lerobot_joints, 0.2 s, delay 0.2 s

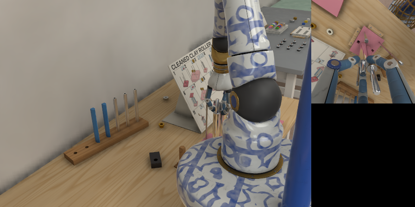R joints 51 26 -13 127 13 27 -157, 221 -321 170, 0 0 -100, 13 99 0, 18, tips 0 -17 146, 15 9 146, -15 8 146. Torso joints 585. Base. Camera -45 716 785, 39 -78 -48, -90 -42 -5
{"j1.pos": 51.4, "j2.pos": 26.4, "j3.pos": -13.4, "j4.pos": 127.3, "j5.pos": 12.7, "j6.pos": 27.4, "j7.pos": -157.1, "grip.pos": 13, "thumb_x.pos": 0.0, "thumb_y.pos": -17.2, "thumb_z.pos": 146.2, "index_x.pos": 15.0, "index_y.pos": 8.6, "index_z.pos": 146.1, "middle_x.pos": -15.0, "middle_y.pos": 7.8, "middle_z.pos": 146.3, "t1.pos": 584.9, "forward.pos": 0.0, "left.pos": 0.0, "turn_left.pos": 0.0}

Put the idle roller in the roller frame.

{"j1.pos": 51.4, "j2.pos": 26.3, "j3.pos": -13.4, "j4.pos": 127.3, "j5.pos": 12.7, "j6.pos": 27.4, "j7.pos": -157.0, "grip.pos": 19, "thumb_x.pos": 0.0, "thumb_y.pos": -21.9, "thumb_z.pos": 145.8, "index_x.pos": 18.0, "index_y.pos": 10.2, "index_z.pos": 146.7, "middle_x.pos": -18.2, "middle_y.pos": 9.9, "middle_z.pos": 145.9, "t1.pos": 584.8, "forward.pos": -0.1, "left.pos": 0.2, "turn_left.pos": 0.0}
